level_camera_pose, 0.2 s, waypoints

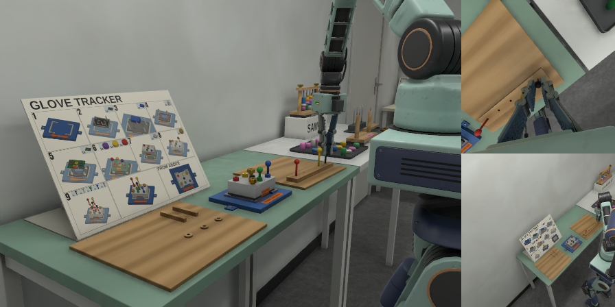R 316 258 1246, 0 100 1, 89 0 46, 14. Base. Camera 1147, 0 22 98, 100 -1 0
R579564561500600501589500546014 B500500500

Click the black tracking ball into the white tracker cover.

R579562561500600501589500546007
